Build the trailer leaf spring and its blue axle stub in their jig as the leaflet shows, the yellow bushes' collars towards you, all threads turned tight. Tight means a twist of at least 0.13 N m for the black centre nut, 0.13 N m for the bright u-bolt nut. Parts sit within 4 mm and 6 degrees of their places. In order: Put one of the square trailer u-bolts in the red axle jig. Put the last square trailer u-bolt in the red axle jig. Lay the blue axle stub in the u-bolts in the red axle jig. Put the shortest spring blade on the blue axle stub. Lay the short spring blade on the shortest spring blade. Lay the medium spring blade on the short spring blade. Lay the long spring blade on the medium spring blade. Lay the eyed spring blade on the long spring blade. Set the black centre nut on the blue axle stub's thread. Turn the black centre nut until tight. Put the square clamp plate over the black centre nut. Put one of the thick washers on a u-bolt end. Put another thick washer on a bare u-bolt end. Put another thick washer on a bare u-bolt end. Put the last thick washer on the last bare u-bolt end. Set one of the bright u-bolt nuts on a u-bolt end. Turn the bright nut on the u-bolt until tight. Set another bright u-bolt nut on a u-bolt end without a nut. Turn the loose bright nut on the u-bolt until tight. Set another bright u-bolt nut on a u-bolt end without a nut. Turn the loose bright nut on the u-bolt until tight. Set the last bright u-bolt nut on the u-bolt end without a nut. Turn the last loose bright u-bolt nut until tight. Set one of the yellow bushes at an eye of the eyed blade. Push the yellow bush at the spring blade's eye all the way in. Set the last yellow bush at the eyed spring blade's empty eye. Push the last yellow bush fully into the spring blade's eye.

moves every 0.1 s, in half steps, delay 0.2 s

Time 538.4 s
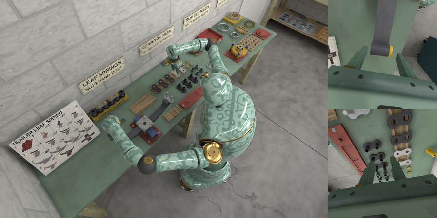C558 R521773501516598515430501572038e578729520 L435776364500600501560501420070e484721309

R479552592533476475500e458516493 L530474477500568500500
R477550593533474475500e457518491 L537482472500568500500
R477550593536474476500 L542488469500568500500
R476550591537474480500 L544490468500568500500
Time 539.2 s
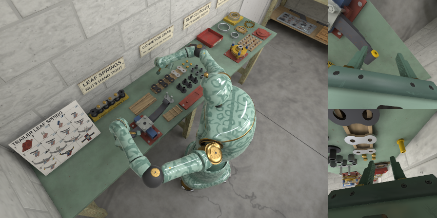C558 R510796540532568565410500544038e562743516 L449767352499600501468500405070e492714292

R473550575536476488500 L544490468500568500500
R478548560533478491500 L542490467500568500500
R486540540522484495500 L542490467500568498500
R490528522 L542490469498568498500
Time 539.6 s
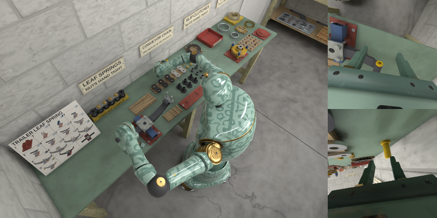C558 R505806556526546585405499530038e557753512 L458766346498600501426499433070e498713283

R496512509 L544490468498568500500
L544490466500568500500
L544490466500568498500
L542490469500568498500
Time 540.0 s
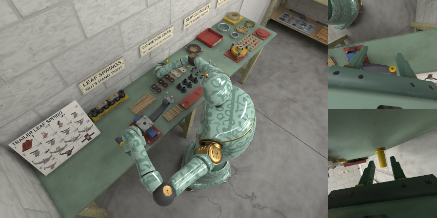C558 R504810559523543587404498527038e556755511 L467764339498600500403498476070e505713275

R500500500 L542490469500568500500e536500468
L542490469500568500500
L540490469500566500500
L537490472498558498500
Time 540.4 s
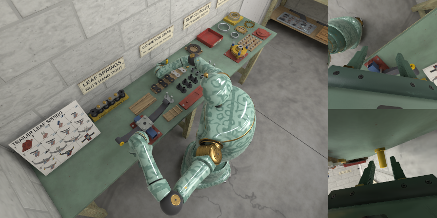C558 R504810559523543587404498526038e556755511 L475762332498600500403498524070e512714268

L530492477498538498500
L525494482500516498500e515520483
L514498489500504500500
L505500495
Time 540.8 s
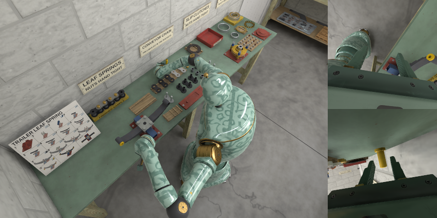C558 R504810559523543587404498526038e556755511 L482760327499600500414499551070e517717263

hold
hold
hold
hold
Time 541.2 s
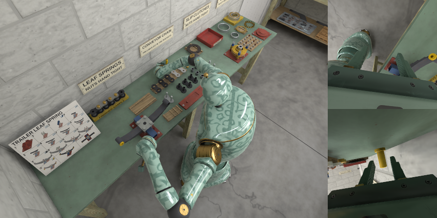C558 R504810559523543587404498526038e556755511 L482760326498600500414499551070e517718263

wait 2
R503508505494500501500
R507516513488500502500
R511522524487500505500
R513524532491500504500
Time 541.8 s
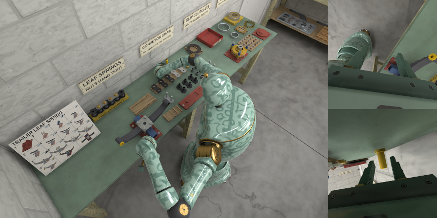C558 R504812560523546586404498526038e557755512 L482760326499600500414499551070e517718263

R511520530494500501500
R507514523
L500500498
hold
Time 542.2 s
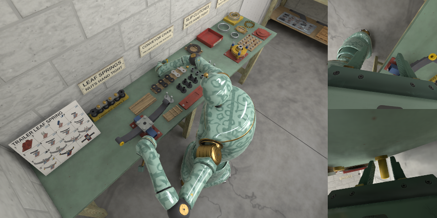C558 R506816566522551583404498527038e558756512 L482760326499600500414499551070e517718263

hold
hold
R500500502500500500462
hold
hold
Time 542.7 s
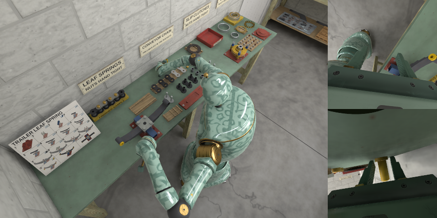C558 R506817566522551583404498526033e558756512 L482760326499600500414499551070e517718263

hold
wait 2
R502480498
R502458498498500502500
R500426500495496505500 L502498500
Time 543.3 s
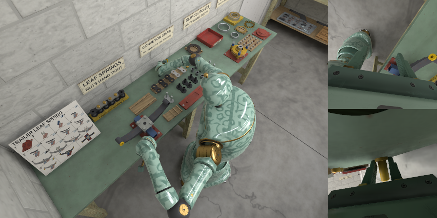C558 R506815566522551583404499526028e558756512 L482760326499600500414499551070e517718262

R498404500489490506500
R498392498485484507500
R498392498483482508500
R496392499482482510500
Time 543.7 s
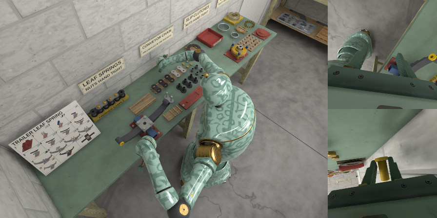C558 R506797566514557581402496520028e568747517 L482760326499600500414499551070e517718263

R496392499482482510500
R495390497481480508500
R495390497481480508500
R497392495479482508500e519464502
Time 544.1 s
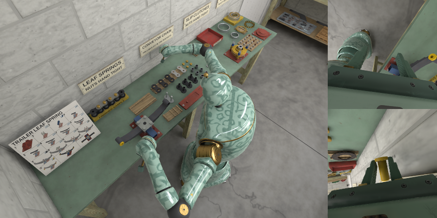C558 R505775565498568574401491506028e578739520 L482760326499600500414499551070e517718263

R498394490479482507500e510464500
R498396472479478507500e510466500
R498406453477476507500
R501424428475476507500
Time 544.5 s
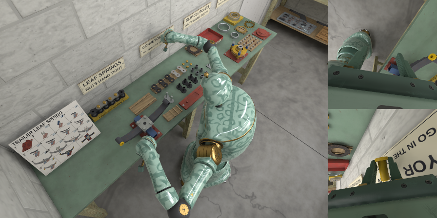C558 R504752562484577561401486493028e581732521 L482760326499600500414499551070e518718263

R505444407473476506500
R507470390474478503500
R506488384476478503500
R506500382478480501500
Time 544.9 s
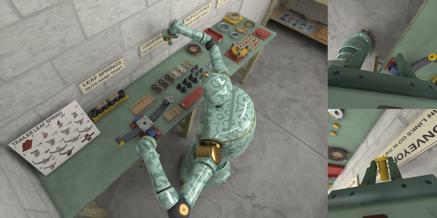C558 R505740544471586543405479479028e584728521 L482760326498600500414499551070e517718263

R508504382478482501500
R507504380478482501500
R509504379477480499500
R509502379477480499500
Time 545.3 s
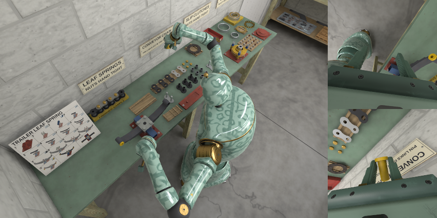C558 R507740520465590525409474469028e586727521 L482760326499600500414499551070e517718263

R509502379477482499500
R509504379477482499500
R509502379477482497500
R509502379477480497500e476484495
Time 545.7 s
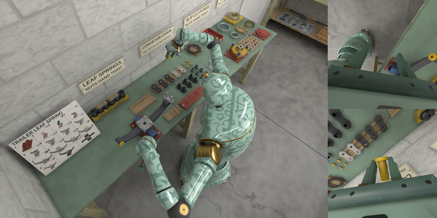C558 R509740495463593507414469460028e584726520 L482760326499600500414499551070e517718263

R509502379477482497500e474484495
R511502379477482497500e468484493
R511500379477482497500e463484491
R511500379477480497500
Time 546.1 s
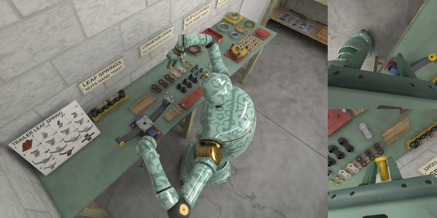C558 R512740470466593488419464454028e579722519 L482760326498600500414499551070e517718263

R511502379476480495500
R511506379478480492500
R512512381476480493500
R513528387474478493500
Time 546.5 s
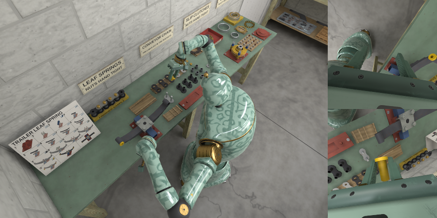C558 R514740446472591470425460448028e568719516 L482760326498600500414499551070e517718263

R513548397472476492500
R510574420473476489500
R508592443473476489500
R507606468476478491500
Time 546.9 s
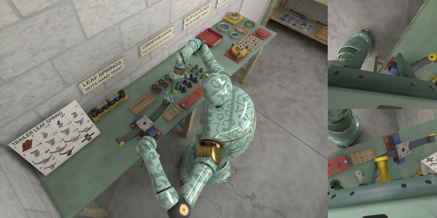C558 R517749426484586451431455443028e557726513 L482760326498600500414499551070e517718263

R507608484478480490500e512586508
R507604492481482490500
R505592495486486493500
R504570497491492496500
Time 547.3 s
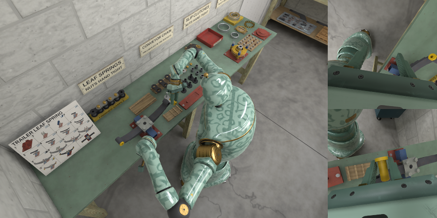C558 R517770421499577436437450441028e558743514 L482760326498600500414499551070e517718262

R504544499
R502520502
R502506500500500500500
hold
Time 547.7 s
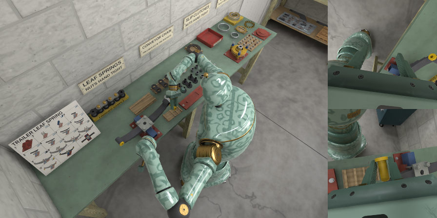C558 R518781421503574433438449440028e560750514 L482760326498600500414499551070e517718262

R500498500
R500498500
R498500500
R498504502
R497508505500498500500
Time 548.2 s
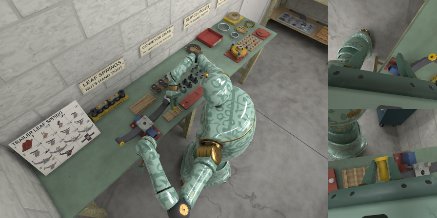C558 R517781421503574433438449440028e560750514 L482760326499600500414499551070e517718263

R497508507
R497508505
R497508505
R495508505
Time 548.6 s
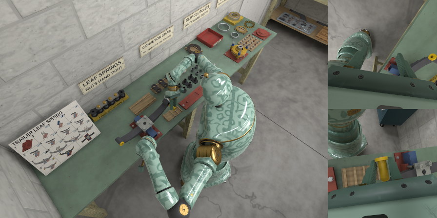C558 R517783422503574433439449440028e560751514 L482760326499600500414499551070e517718263

R495506507502500500500
R493502508
R493500508
R493500508
